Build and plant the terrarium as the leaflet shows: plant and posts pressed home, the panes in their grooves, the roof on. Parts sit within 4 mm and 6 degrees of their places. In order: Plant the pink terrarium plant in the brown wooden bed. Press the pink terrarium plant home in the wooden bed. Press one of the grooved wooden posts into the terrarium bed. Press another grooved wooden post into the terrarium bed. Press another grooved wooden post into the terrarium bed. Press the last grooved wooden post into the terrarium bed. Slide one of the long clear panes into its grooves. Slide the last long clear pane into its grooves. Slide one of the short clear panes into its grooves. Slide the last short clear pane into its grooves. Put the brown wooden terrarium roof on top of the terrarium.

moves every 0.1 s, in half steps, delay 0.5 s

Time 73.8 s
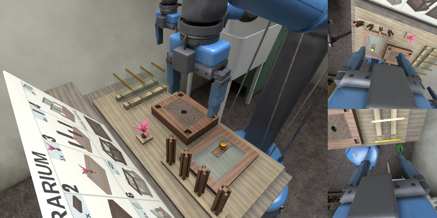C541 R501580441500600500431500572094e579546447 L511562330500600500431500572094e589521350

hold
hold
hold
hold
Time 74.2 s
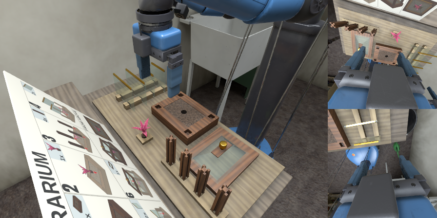C541 R490580455500600499434501575094e567546458 L495562343501600500434501575094e572521361

hold
hold
hold
hold
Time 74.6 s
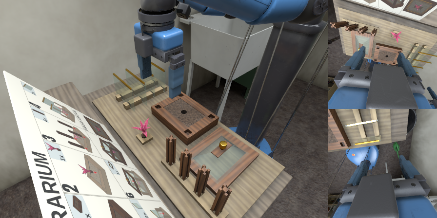C541 R491579454500600500434500575094e567546459 L497561342500600500434500575094e571521362

hold
R499502486500496500500 L510500488498500502493
R496504470500488500500 L519500474498502502472
R494508444500480502500 L536500453497502505500
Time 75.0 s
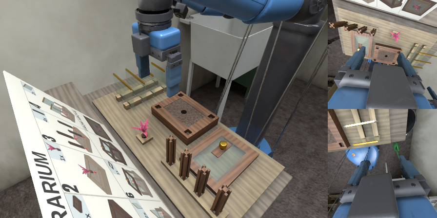C541 R490580455500600500434500575094e566546459 L495562343500600500434500575094e571521362

R491510420498472502500 L552498431493502507460
R492510404498466502500 L564500417493502507460
R491510398498464502500 L567500412493504507472
R490512396498464502500 L564500417493504507500
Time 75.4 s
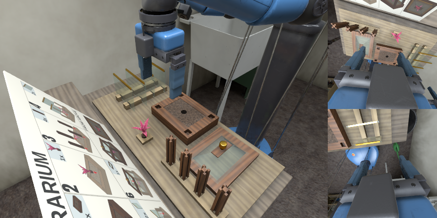C541 R490580451500600500431500572094e566546459 L498562340499600499435500576094e573522361

R489512396498464502500 L557500424493502507500
R489512398498462502500 L543500445493502505500
R489512398498462502500 L526500467
R489512398498464502500 L511498484498500500500
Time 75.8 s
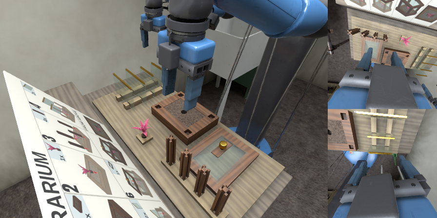C541 R489582435498600500418499557094e563546459 L509561326494600495436500577048e581528358

R489512396496464503500
R489512396496464503500
R489512396499464504500
R489512396499462504500
